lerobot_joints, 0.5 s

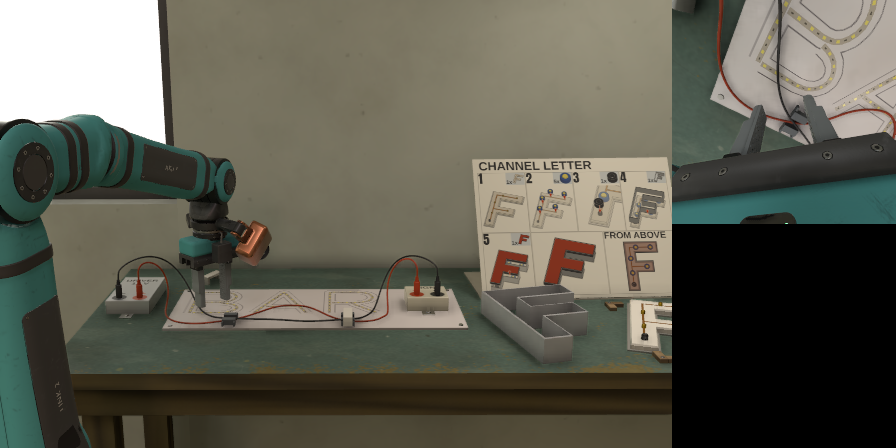R joints 20 -11 118 0 73 117, 505 -157 41, 1 0 -100, 68 -73 0, 46. Camera -915 -343 533, 97 -3 -24, -3 -100 0
{"j1.pos": 19.6, "j2.pos": -11.2, "j3.pos": 117.6, "j4.pos": 0.4, "j5.pos": 73.1, "j6.pos": 117.4, "grip.pos": 42}

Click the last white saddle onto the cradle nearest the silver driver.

{"j1.pos": 18.7, "j2.pos": -1.2, "j3.pos": 105.2, "j4.pos": 5.0, "j5.pos": 74.3, "j6.pos": 108.7, "grip.pos": 42}
